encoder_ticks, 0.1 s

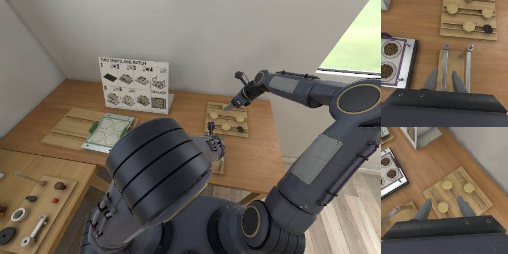R joints 17 34 16 86 -6 43 -54, 590 -212 174, 32 38 -87, 76 -65 0, 65. L joints -79 51 -33 116 -21 16 62, 374 -90 105, 46 -8 -89, -18 -98 -1, 36. Torso joints 573. Base. Camera 46 -3 718, 60 -1 -80, -1 -100 0
2246,2439,2234,3022,1978,2535,1429,65,1150,2631,1670,3365,1813,2225,2756,36,573,0,0,2048

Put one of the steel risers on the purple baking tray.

2246,2439,2234,3022,1978,2535,1430,65,1174,2676,1674,3353,1815,2187,2757,36,573,0,0,2048
